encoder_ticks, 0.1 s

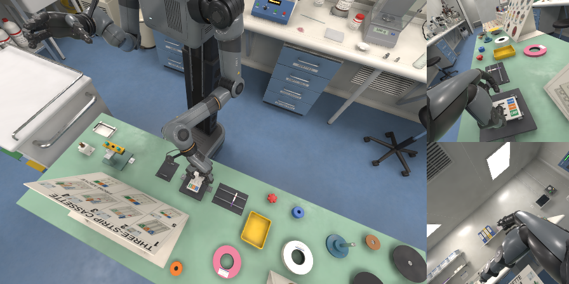R joints 3 15 -35 137 -33 -29 115, 488 -12 504, 50 86 11, 78 -50 38, 96, tips 17 -13 122, 29 106 124, 6 107 125, -18 107 121. L joints -3 16 -10 100 -24 -96 123, 474 402 52, 33 6 -94, 32 -95 5, 17, tips 16 -23 110, 26 -70 111, 6 -44 75, -13 -41 67. Torso joints 773. Camera 683 571 825, -44 -25 -87, -56 83 5
2081,2220,1655,3605,1671,1719,3357,96,17,-13,122,29,106,124,6,107,125,-18,107,121,2014,2226,1937,3187,1778,956,3451,17,16,-23,110,26,-70,111,6,-44,75,-13,-41,67,773

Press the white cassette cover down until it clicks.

2083,2220,1654,3604,1670,1717,3356,96,17,-13,122,29,106,124,6,107,125,-18,107,121,1977,2252,1993,3295,1829,920,3392,49,17,3,124,29,-98,125,6,-43,74,-13,-41,67,772
